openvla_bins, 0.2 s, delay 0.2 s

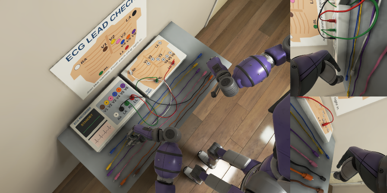R 368 -168 1052, 41 -27 87, -61 -79 4, 6, tips 15 32 124, 16 62 125, 6 44 75, -10 40 66. L -69 216 975, -63 66 41, 67 73 -14, 6, tips 15 -32 124, 15 -62 126, 7 -44 74, -10 -40 66. Base. Camera 1054, -1 -29 -96

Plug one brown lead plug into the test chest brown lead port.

140 131 139 136 145 111 17 128 128 128 128 128 128 128 128 128 128 128 128 128 127 128 126 128 128 16 128 128 128 128 128 128 128 128 128 128 128 128 128 128 128
